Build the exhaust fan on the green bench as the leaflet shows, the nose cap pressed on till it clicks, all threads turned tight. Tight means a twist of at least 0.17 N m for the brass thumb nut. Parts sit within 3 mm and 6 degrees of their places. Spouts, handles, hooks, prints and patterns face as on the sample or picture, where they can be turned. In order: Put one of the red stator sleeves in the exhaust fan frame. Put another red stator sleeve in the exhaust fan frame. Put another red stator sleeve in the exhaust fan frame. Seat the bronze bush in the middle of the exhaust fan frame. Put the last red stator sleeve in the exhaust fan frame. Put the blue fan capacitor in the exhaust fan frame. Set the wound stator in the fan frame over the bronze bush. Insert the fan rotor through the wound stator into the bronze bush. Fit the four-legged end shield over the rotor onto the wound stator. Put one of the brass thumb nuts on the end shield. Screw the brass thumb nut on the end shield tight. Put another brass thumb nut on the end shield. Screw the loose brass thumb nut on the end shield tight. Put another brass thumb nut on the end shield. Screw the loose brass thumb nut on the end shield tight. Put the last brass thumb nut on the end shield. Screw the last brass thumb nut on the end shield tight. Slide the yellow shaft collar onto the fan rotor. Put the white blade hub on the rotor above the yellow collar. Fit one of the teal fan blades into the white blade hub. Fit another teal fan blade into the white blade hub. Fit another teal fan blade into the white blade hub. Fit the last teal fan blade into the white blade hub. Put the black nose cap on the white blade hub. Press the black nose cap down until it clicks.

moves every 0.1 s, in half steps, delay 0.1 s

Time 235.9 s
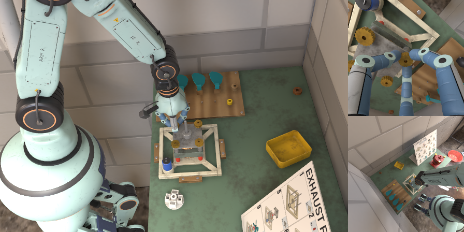C550 R475730440500600500500500600018t500483646i515505646m487511646e429594431

R500500500502556499500t500513494i480497490m515485490
R500498500500556500500t500515492i477497488m516482488
R500498500500556500500t500517491i475496486m517480486
R500500500500558500500i473496485m518479485
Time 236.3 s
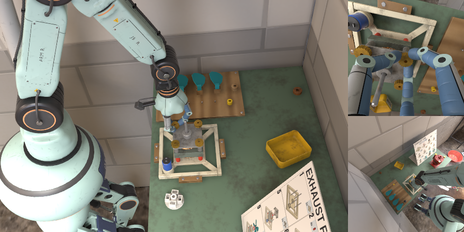C550 R475730440500600500541500591018t500483646i516503646m488512646e429594431

R500498500500558500500i473497485m518478485
R500498500500556500500m517477485
R500498500502552499500i472499485m516476484
R500498500502534499500
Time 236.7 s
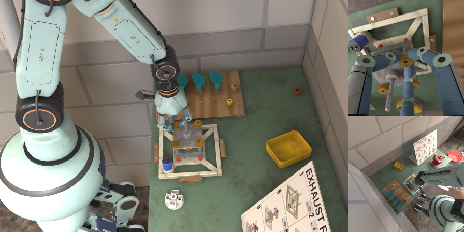C550 R475730440500600500575500567017t500483646i516502645m489513646e429594431

Ri472501486m515474485
R500500500500500500500
Rt501517491i471503486m514472484
hold
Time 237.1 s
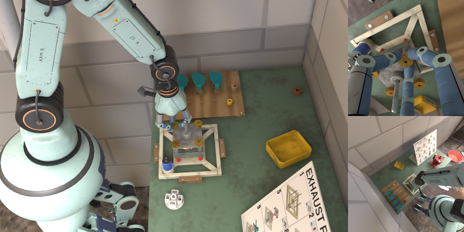C550 R475730440500600500580499560017t500483646i516502645m489513646e429594431

Rt501517491i471504486m514471484
hold
Rt501516491i472503486m515473484
Rt500508497i486501495m508486494
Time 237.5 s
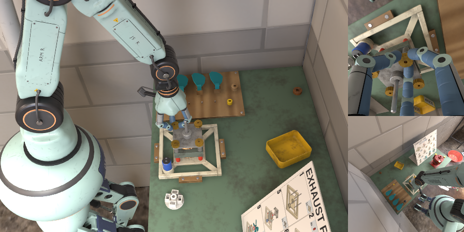C550 R475730440500600500580500561017t500483646i515503645m488512646e429594431

R500498500t500499500i501500500m501500500
R500496500t500497500i502501500m498501500
R500496500t500496500i503503500m496502500
R500496500t500495500i504506500m493500500
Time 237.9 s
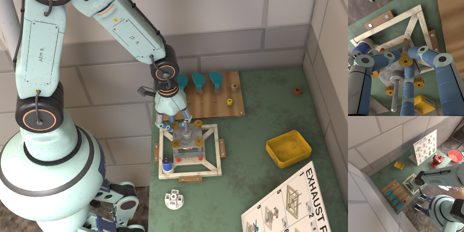C550 R475730440500600500580499560023t500480646i518503646m486515646e428594431

Rt500495501i505507501m492499500
Rt500497501i502506501m495498500
Rm497498500
Ri499503500
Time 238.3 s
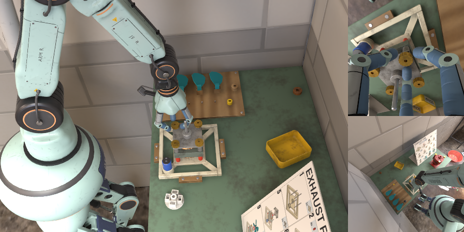C550 R475730440500600500580499560032t500476647i521510647m480513646e428594431

R500490500
R500476500i500501500
R499458498
R499440498
